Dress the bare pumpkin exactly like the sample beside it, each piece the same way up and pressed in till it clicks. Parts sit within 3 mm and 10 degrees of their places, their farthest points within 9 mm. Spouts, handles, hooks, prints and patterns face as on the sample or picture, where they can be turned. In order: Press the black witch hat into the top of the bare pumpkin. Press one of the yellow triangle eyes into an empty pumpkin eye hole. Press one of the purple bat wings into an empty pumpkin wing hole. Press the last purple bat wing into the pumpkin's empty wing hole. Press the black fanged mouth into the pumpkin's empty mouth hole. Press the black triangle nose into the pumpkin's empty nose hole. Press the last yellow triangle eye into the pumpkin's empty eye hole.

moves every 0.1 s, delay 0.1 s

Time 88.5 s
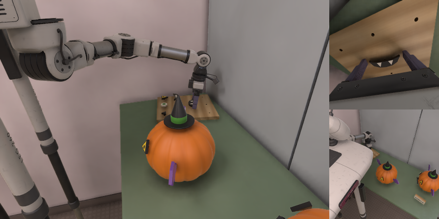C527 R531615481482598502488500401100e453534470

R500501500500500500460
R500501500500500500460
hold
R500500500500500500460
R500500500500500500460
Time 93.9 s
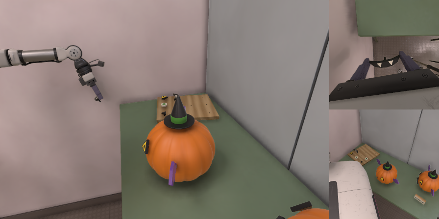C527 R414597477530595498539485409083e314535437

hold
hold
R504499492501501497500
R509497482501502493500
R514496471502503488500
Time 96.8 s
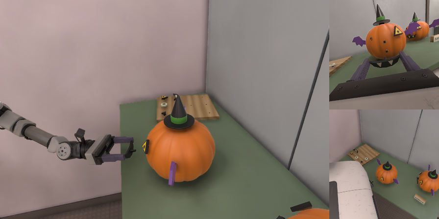C527 R464607381598490480480500402083e325585423

hold
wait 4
R500500501
hold
hold
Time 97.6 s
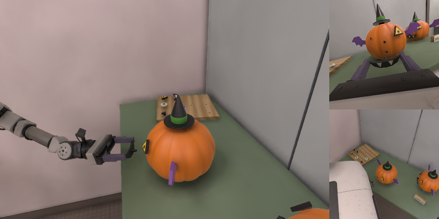C527 R465607381598490481481500402083e325585423

hold
R506500495499502499500
R512500491498503499500
R516500491498503499500
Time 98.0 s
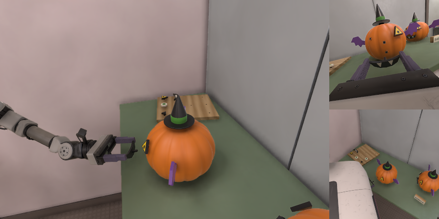C527 R466607380597489479479500402083e327585424

R516498493499502500500
R514498495
R511497498
R508498498
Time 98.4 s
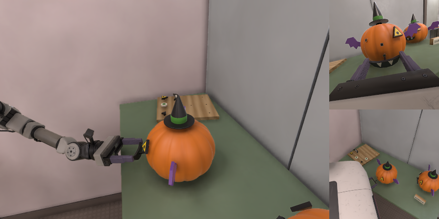C527 R473606377597489477477498403083e333590423

R508497498
R509497498e505509494
R511497498e506510493
R512497497e507511492
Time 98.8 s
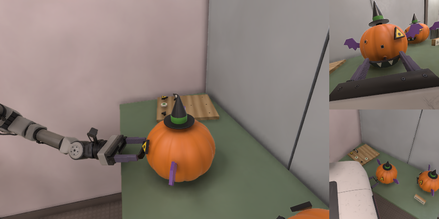C527 R476605377597489477477498403083e335592422

R512497496e508510492
R511498497e507509493
R510498497500501500500e507508494
R507498498
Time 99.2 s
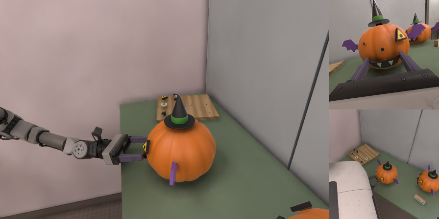C527 R480604376597489477477498403083e338596418

hold
R502499499
hold
R503499499
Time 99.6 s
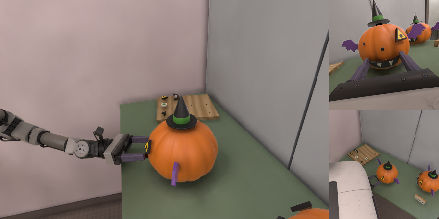C527 R481604376597489477476498403083e338597417

R505498498
R507497498
R507497498
hold
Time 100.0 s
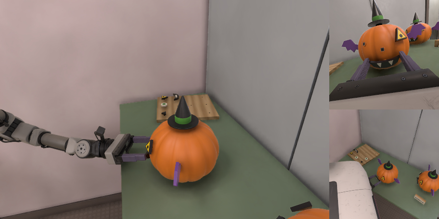C527 R482604376597489476476498403083e339598417

R502498499
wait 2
R500499499
R499500500500500500513
R499500500
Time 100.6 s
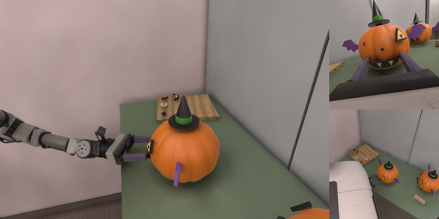C527 R483604376597489477476498403083e339599416

hold
hold
hold
hold
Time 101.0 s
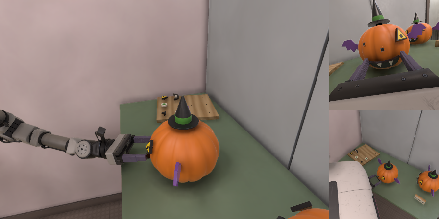C527 R482604375597489477477498403094e339598416

hold
hold
R490503503
R481505507500500501494
R479504520503501506500
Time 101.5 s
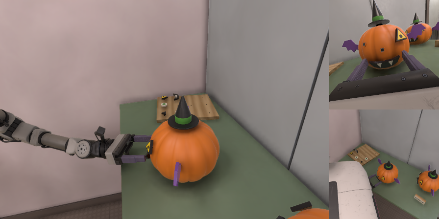C527 R481604376597489477477498403096e338597418

R484501533505502512487
R492498540507503516500
R498497539508503517482e483505484
R502497538508503518500e495509487
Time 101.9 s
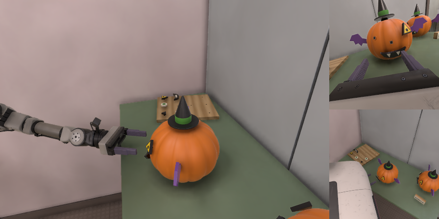C527 R474605388597504475474500403085e329589421

R504499538508503518495e507501503
R505500536508503519500e515490520
R506500534508503519495
R507499532508503518500
